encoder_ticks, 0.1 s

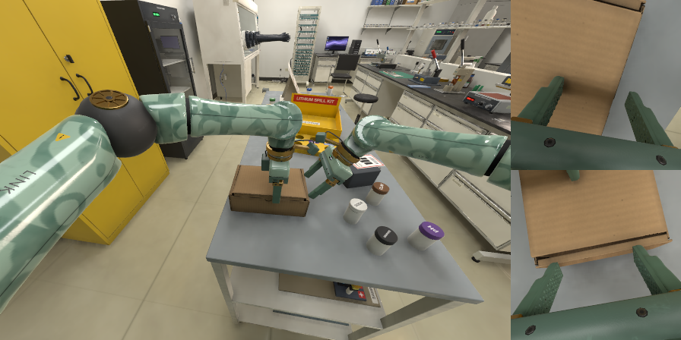R joints 108 34 -107 77 145 -71 -40, 593 -125 931, 0 52 -86, 100 1 1, 84. L joints 114 3 -108 70 136 -94 2, 546 -15 945, 1 -1 -100, -100 0 -1, 74. Torso joints 260. Base. Head 6 39. Camera 183 9 1306, 77 8 -63, 11 -99 0
3272,2438,833,2919,3698,1241,1589,84,3344,2079,821,2847,3599,984,2068,74,260,0,0,2048,2117,2492

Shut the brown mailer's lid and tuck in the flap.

3267,2431,825,2914,3689,1243,1591,85,3334,2076,821,2838,3602,982,2062,73,260,0,0,2048,2115,2491
